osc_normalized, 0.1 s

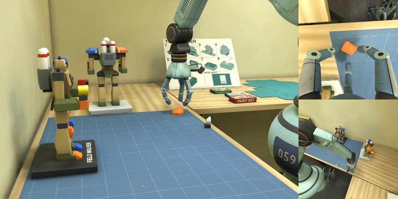R 94 -476 833, -1 -1 -100, 74 67 -1, 54, tips 0 -35 146, 30 18 146, -30 17 147. Base. Camera 697 442 1099, -45 -86 -23, -89 46 0

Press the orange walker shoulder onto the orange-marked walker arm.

[0.001, 0.001, -0.057, 0.006, -0.019, -0.001, 0.23, 0.000, 0.000, 0.000, 0.000, 0.000, 0.000, 0.000, 0.000, 0.000, 0.000, 0.000, 0.000]
